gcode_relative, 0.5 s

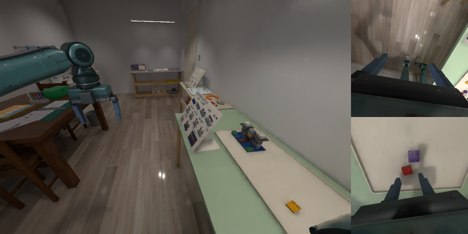R 65 -580 76, 0 -1 -100, 13 -99 1, 46. L 533 184 345, 0 0 -100, 0 -100 0, 110. Base. Camera 118 -17 570, 85 -16 -51, -19 -98 0

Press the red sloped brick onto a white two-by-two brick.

T1 G91 G1 X0.2 Y4.6 Z-23.0 A0.0 B0.0 C0.9 S46.5
